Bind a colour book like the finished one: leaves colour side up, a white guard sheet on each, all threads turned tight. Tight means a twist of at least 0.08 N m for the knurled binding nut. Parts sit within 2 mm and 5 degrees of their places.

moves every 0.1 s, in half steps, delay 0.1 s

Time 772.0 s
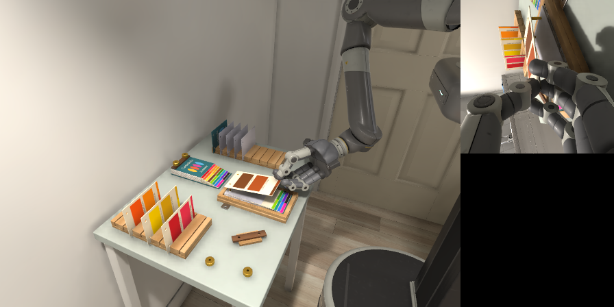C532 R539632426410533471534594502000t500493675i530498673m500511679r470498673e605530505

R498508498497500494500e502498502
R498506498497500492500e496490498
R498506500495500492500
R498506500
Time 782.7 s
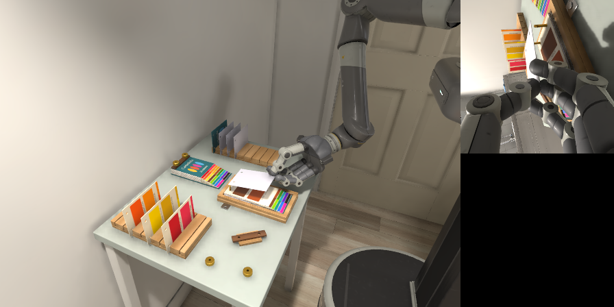C532 R533630429411533470535594501000t500493674i530499674m500511678r470497673e603524504

R490510505
R496512502e500510502
R500512500t500514493i500499500m500480491r500499500
R500510500500500498500
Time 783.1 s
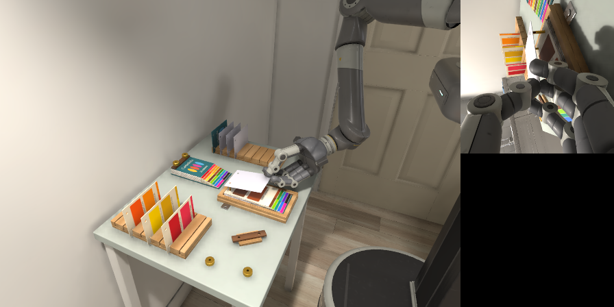C532 R531632430411534470535594501000t500493674i530499674m500511679r470496673e602526503

R500508500497500494500
R498504500495500490500
R496502500493500489500
R496502500495500488500
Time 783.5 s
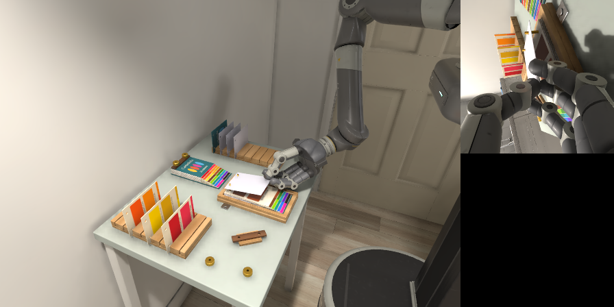C532 R531634430412537470540592499000t500493674i530498674m500511679r470496673e600523502

R498502500495500490500
R498500500497500494500i500499500m500479491r500499500
hold
hold
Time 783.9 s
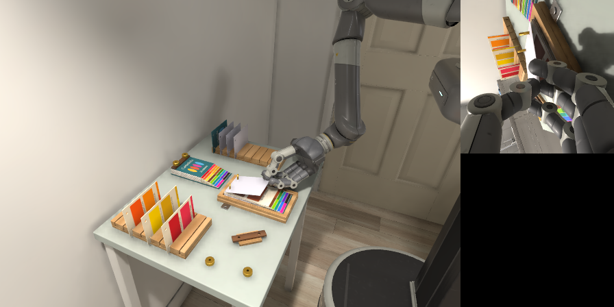C532 R531634430415541468545589496000t500493674i530498674m500511679r470495673e599521501

hold
Rt500507497m500489496
Rt500501500m500499500
Rt500498500i500502500m500501500r500502500
Rt500497499i500504500m500502499r500504500
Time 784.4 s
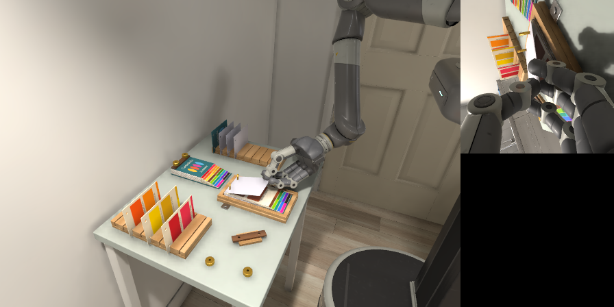C532 R531634430415542468545589496000t500492675i530497674m500512679r470495673e599520501

Rt500496499i500505500m500503499r500505500
Rt500494500i500509502m500505499r500511502
Rt500494501i500511503m500503500r500513503
Ri500510504m500499500r500512504
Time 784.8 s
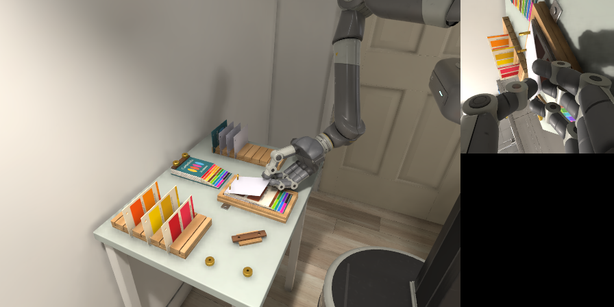C532 R531634430415542468545589496007t500487675i530506675m500516678r470505675e599520501

Ri500507503m500498500r500508503
Ri500505502r500505502
R504500498
R511500493
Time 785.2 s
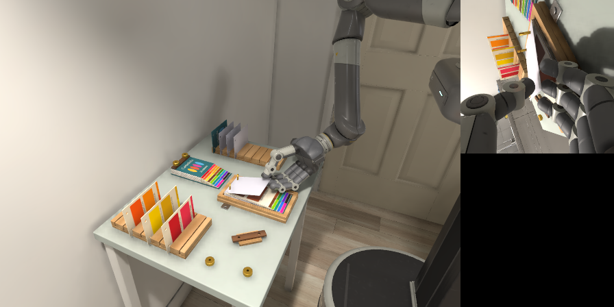C532 R531634430415542468545589496007t500485675i530513678m500515678r470512678e599520501

R523500488
R531498485
R531494487e515508511
R527486490r500501500
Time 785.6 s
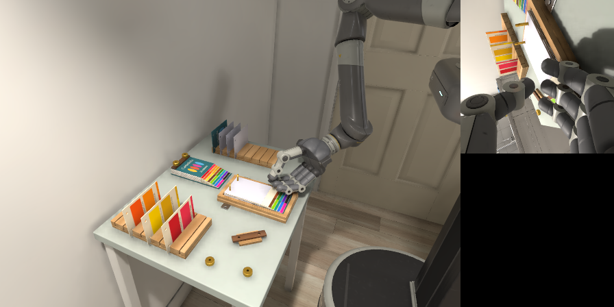C532 R536634427415542469545589496007t500485675i530514678m500515678r470513678e600522502

R509480493502494502500
R486478495511486507500
R463480495519478512500
R449482494525470516500
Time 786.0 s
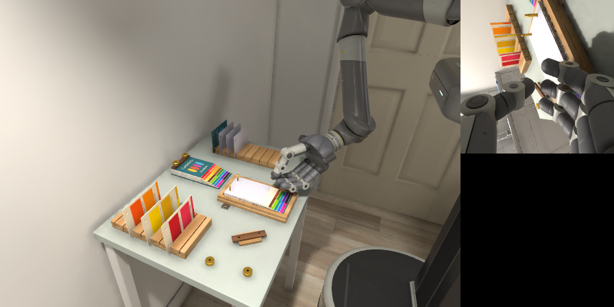C532 R535629426416540464540591508007t500484675i530514678m500515678r470514678e599517501

R443484493530466517500
R441486491532466517500
R441486491534466517500e469466467
R443488491534466517500
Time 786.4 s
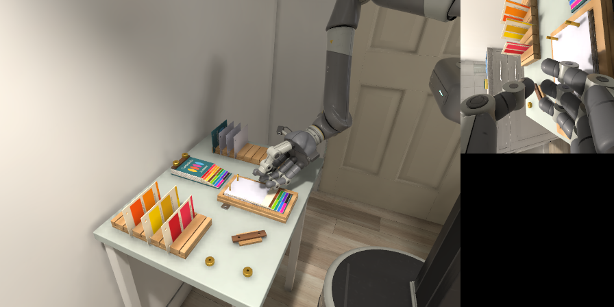C532 R522626423422539452522590538007t500484675i530514678m500515678r470514678e592508494

R445488489534468517500
R443486489534468517500
R443486487536468517500
R443486489536470517500
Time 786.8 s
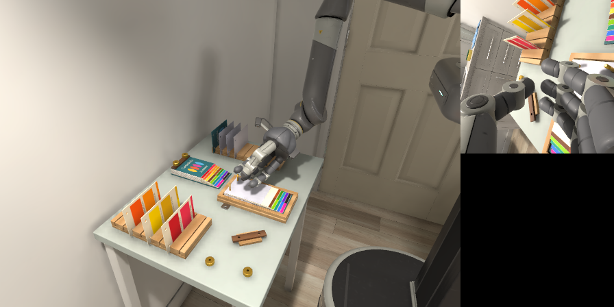C532 R511624421429543444501580560007t500484675i530514678m500515678r470514678e586503487

R443488487536470517500
R443488487536470519500
R443486487536470519500
R445486487536470517500
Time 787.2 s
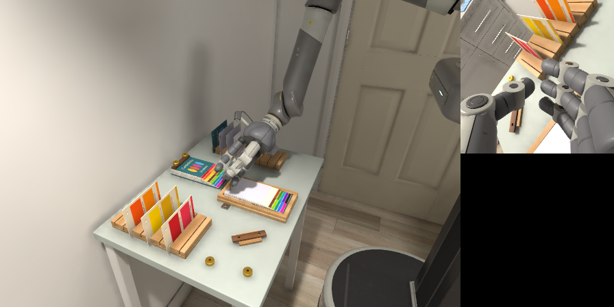C532 R496621418437550441471555578007t500484675i530514678m500515678r470514678e578496475

R444488485536472517500
R442488485536472519500
R440490485538472519500
R440490485538472519500
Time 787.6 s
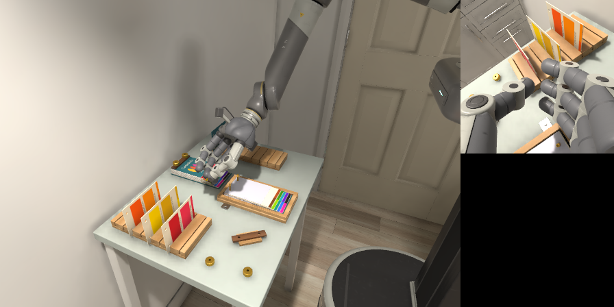C532 R484619415443558442447527580007t500484675i530514678m500515678r470514678e573493465

R440492485536472519500
R441494487536472519500
R443498487534472517500
R449502488529476515500
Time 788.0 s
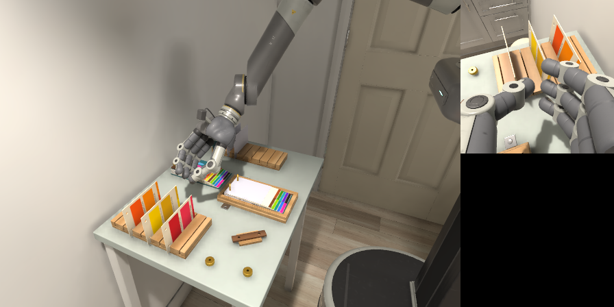C532 R472618412446564446430501571007t500484675i530514678m500515678r470514678e569493457

R459506492525482514500
R471512495517488509500
R484510497510494505500
R494506499
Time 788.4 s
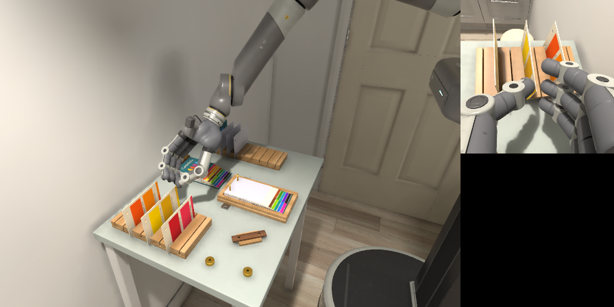C532 R464620410447569450422484560007t500484675i530514678m500515678r470514678e565497449

hold
hold
R500508502
R500518500
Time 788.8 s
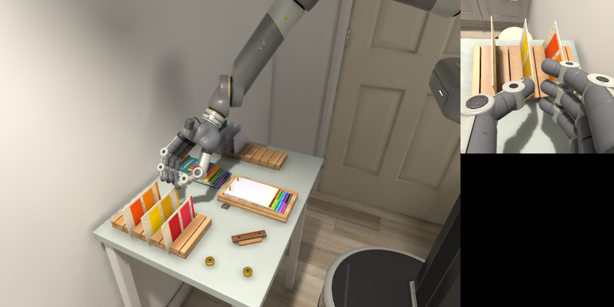C532 R464621410447569451422483560007t500484675i530514678m500515678r470514678e565498448

R502522500
R504518500
R506514497
R508512495
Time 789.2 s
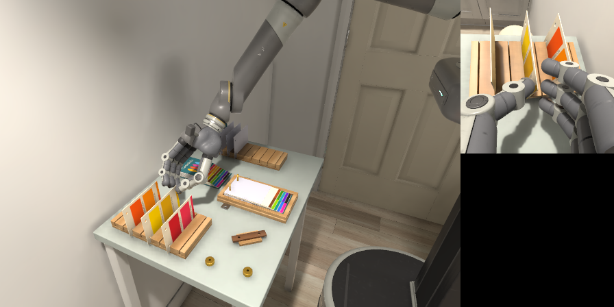C532 R464625410447569451422483560007t500484675i530514678m500515678r470514678e564501449

R506506495
hold
hold
hold
Rt500503501i500496500m500495500r500497500
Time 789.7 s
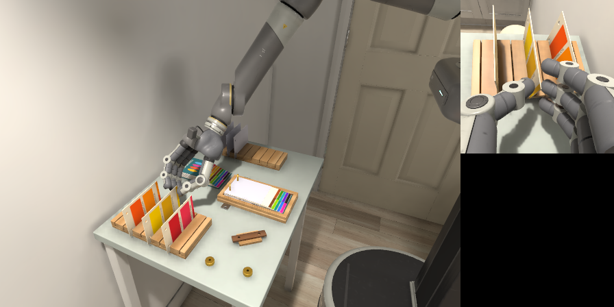C532 R465626410447569451422483560007t500484675i530514678m500515678r470514678e564501450

Rt500504501i500495500r500496500
Ri500495500m500494500r500496500
Rt500505500i500495500m500495500r500496500
Rt500501499i500499500m500499499r500499500
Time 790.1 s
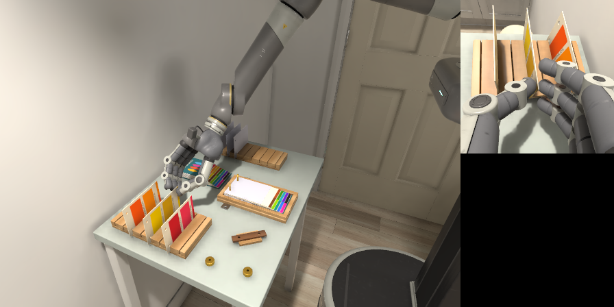C532 R465626410447569451422483560000t500487676i530509678m500510679r470511678e564501450

Rt500508496i500497498m500495498r500497499
Rt500516492i500494497m500491496r500494497
Rt500521489i500491495m500488494r500491495
Rt500519490m500487494
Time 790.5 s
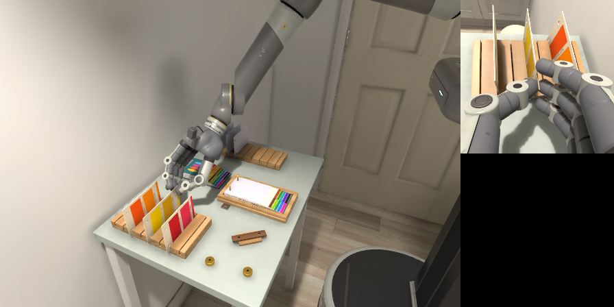C532 R465626410447569451422483560000t500491675i530504676m500511679r470506676e564501450

Rt500517491i500495498m500484493r500495498
Rt500515492
R500494500
R500486502m500482493
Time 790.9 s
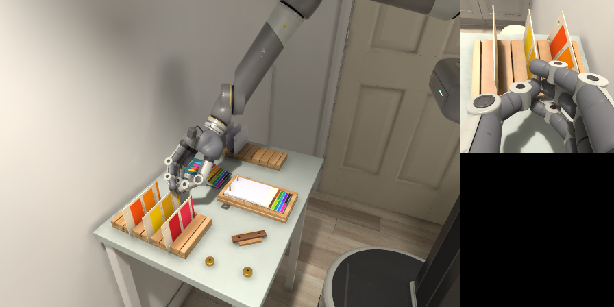C532 R465626410447569451422483560000t500493674i530498673m500512678r470500673e564501450

R500476502
R500466500
R500452498
R504444502498500500500
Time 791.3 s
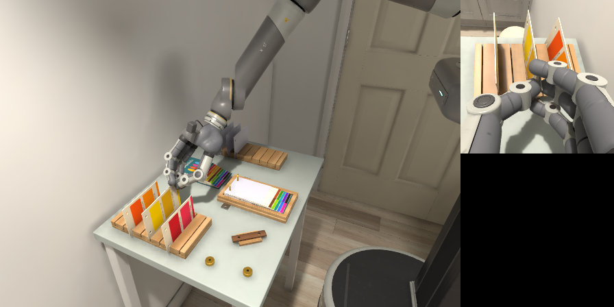C532 R465619410447569451422483560000t500493674i530498673m500512678r470500673e566495449

R513456513490506499500
R524474526482514496500
R537488537471522493500
R546492540465526489500
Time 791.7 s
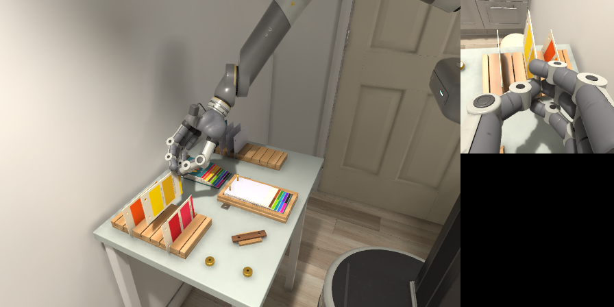C532 R469611413444565448427491567000t500493674i530498673m500512678r470500673e571489457

R552500540463528489500
R551502536461528489500
R553506531461528487500t500514493m500481492
R553508529461528487500
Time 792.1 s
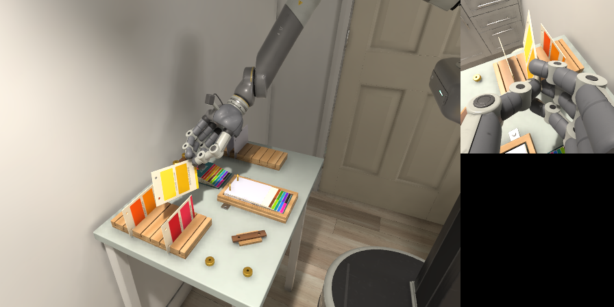C532 R480611422437555444444518581000t500493674i530498673m500512678r470499673e578490471

R554512523463528487500
R556514521463528487500
R556514515461528487500
R555514513461526485500
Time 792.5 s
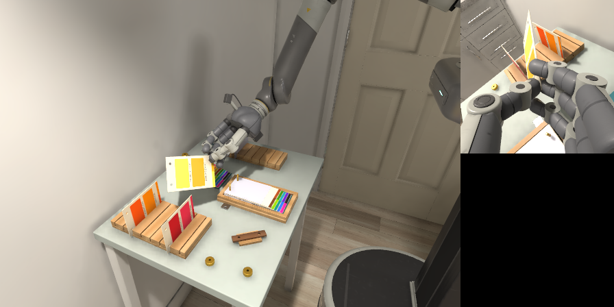C532 R492613427430545445465546582000t500493674i530498673m500512678r470499673e584495481

R557516511463526485500
R559516507463528485500
R560516503463528485500
R560516503465526485500
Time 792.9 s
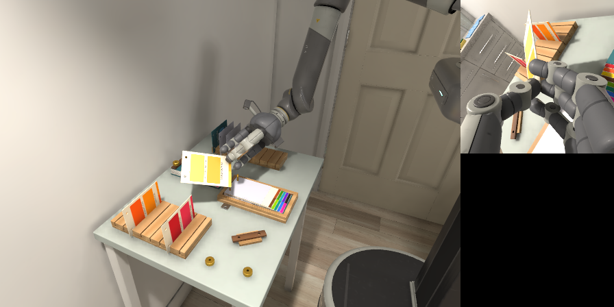C532 R503616429424539448486569571000t500493674i530498673m500512678r470499673e589499488

R562518499465526485500
R564520496463528485500
R564520492463528485500
R563518490465526485500
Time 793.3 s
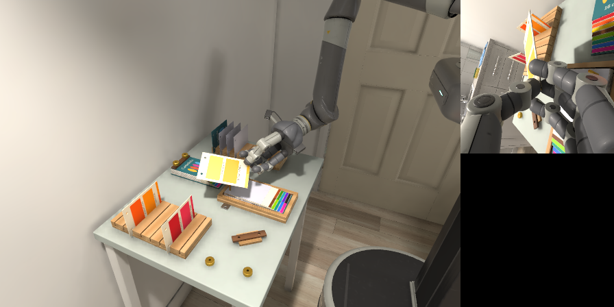C532 R517619429418534455508586550000t500493674i530498673m500512678r470499673e595506496

R565520490465526485500t500513493m500480491e537554535
R567520488465526485500e541560535
R561520489467524485500e537556527
R553520489473520486500e530552521
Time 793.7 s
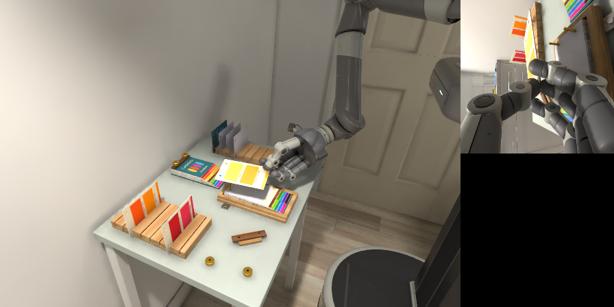C532 R533624427412532464528594517000t500493674i530498673m500512678r470499673e605520505

R539520490481516492500
R526516494488510495500
R512510497
hold
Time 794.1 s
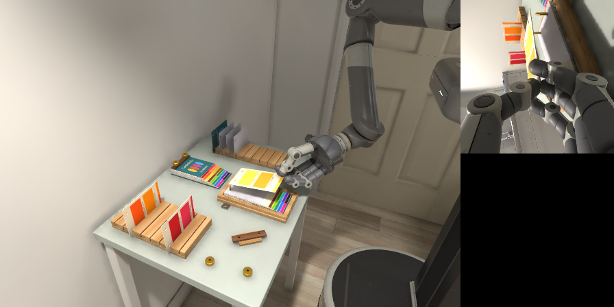C532 R541628425411533469535594501000t500493674i530498673m500512678r470499673e609528507

R500502500500500500500
R500500500
R498500502
R490500505
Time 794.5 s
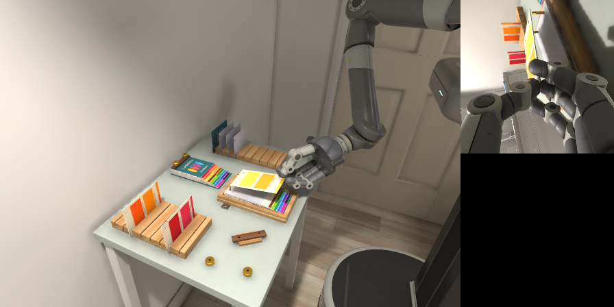C532 R541629425411533469535594501000t500493674i530498673m500512678r470499673e609528507

R483502508502500500500
R483506510
R485508507
R490510503
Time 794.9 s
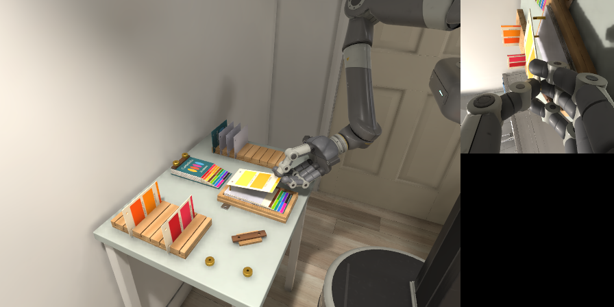C532 R538629426411534469535594502000t500493674i530498673m500512678r470499673e607527506

R496512500t500513494m500479490
R500512502
R500510500
R500508500500502496500
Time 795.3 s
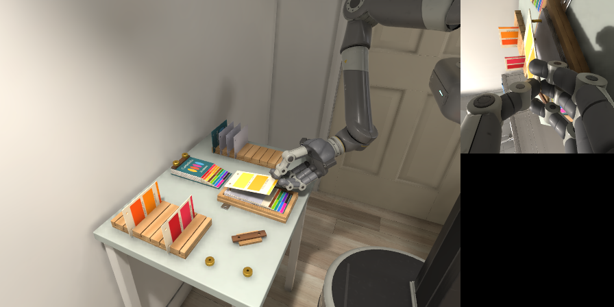C532 R537632427411534469535594502000t500493674i530498673m500512678r470499673e606529506

R500506500497502494500
R498504498497500492500
R498506500497500492500
R498504498
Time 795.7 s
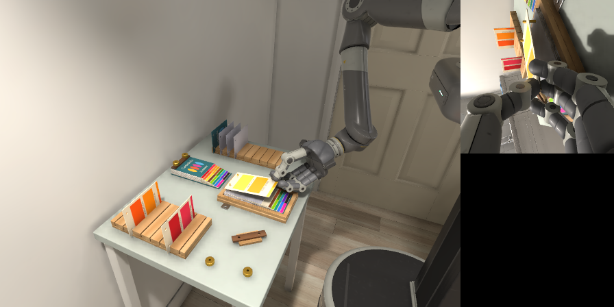C532 R536633427412537469538592500000t500493674i530498673m500512678r470499673e605528505

R498502498498500498500
hold
R500500502500500498500
hold
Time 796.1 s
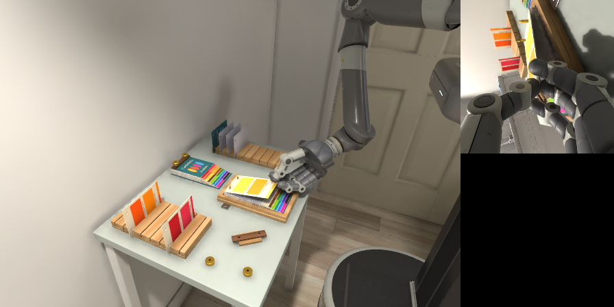C532 R536634427413538469540591499000t500493674i530498673m500512678r470499673e604527505

hold
Rt500510496m500484493
Rt500503499m500494498
Rt500499500i500501500m500501500r500501500
Rt500498500i500502500m500502500r500502500
Rt500497499i500504500m500503499r500504500
Rt500496499i500505500m500503499r500504500
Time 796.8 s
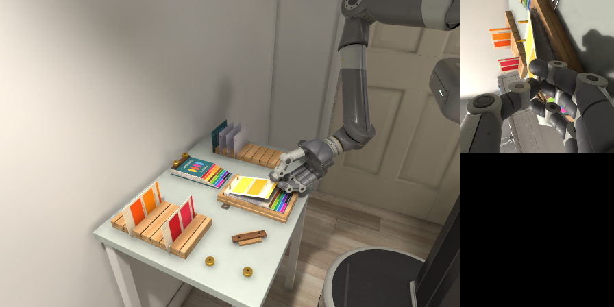C532 R536634427413539469541591499000t500491675i530499673m500514679r470501673e604526504

hold
Rt500498500m500502500
R502500498
R508500495
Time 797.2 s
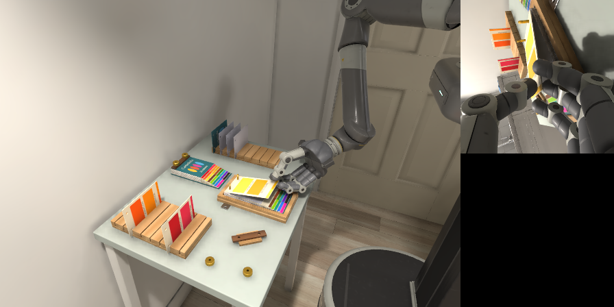C532 R536634427413539469541591499006t500488674i530503673m500517678r470504673e604526504

R517500490
R527498488
R533498485e519516510
R529492489t500498501i500504502m500499500r500503502
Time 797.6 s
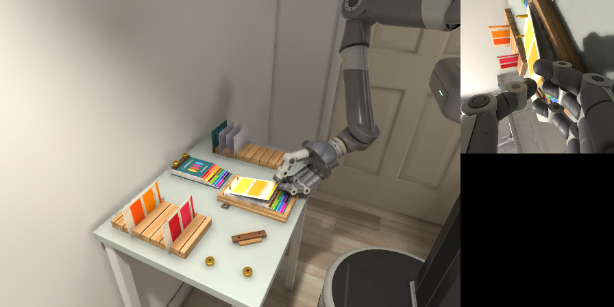C532 R540634425413539469541591499006t500488674i530503673m500517678r470504673e605528505

R522482496500498502500t500497501i500507503m500497500r500506503
R511482511509492507500t500497501i500508504r500508504
R501482530517484513500t500497501i500507503r500507503
R492486549525478516500
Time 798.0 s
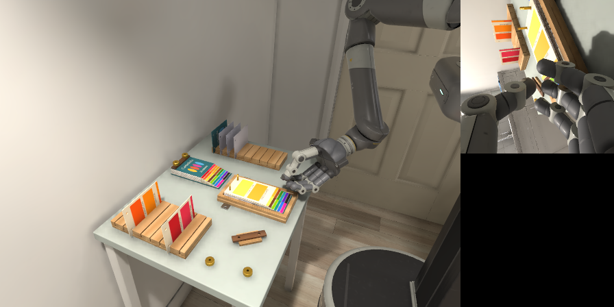C532 R544630425413537467538593505006t500486675i530510677m500515678r470510676e609524507

R490488563532474517500
R488488567536472519500
R486488569538472517500i500501500r500501500
R484484570538472517500
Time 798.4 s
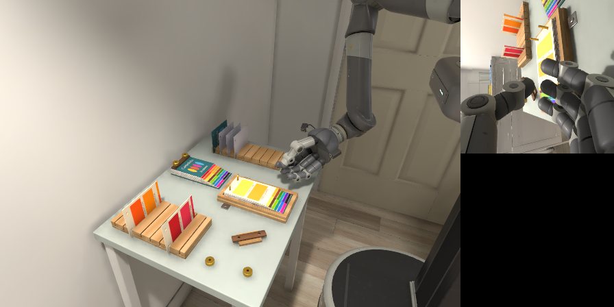C532 R542628439416535459521592534007t500484676i530513678m500514678r470513678e610512507

R484482570539472515500e507444491
R482482570539474515500
R480480570539474515500
R478478568539474515500
